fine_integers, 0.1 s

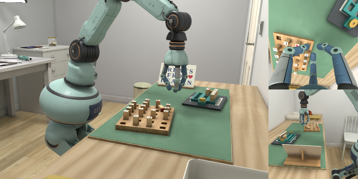R 480 -204 108, 1 0 -100, 98 -18 1, 25, tips 0 -20 147, 17 10 147, -18 10 147. Base. Camera 652 -1195 345, -31 92 -24, 94 33 3
47965,-20398,10758,24042,20105,30,2453,0,-2009,14688,1746,1009,14699,-1775,1032,14678,0,0,0

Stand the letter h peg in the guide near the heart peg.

45405,-24982,10658,27124,15758,-118,2410,0,-2006,14691,1735,1003,14703,-1765,1037,14683,1,-4,0
